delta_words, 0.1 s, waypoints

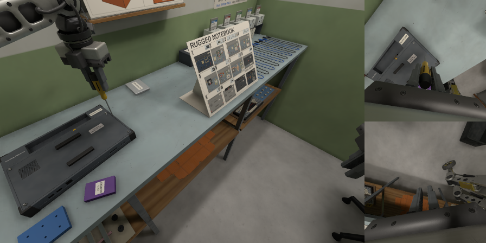R 393 329 161, 0 100 1, -29 1 -96, 13. L -253 259 397, 0 100 0, 99 0 -15, 24. Base. Camera 1306, 0 72 69, 100 0 0

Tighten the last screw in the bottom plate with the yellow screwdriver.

R right 0 tipaway 0 L left 23 away 19 ccw 41 close 24 B500500500
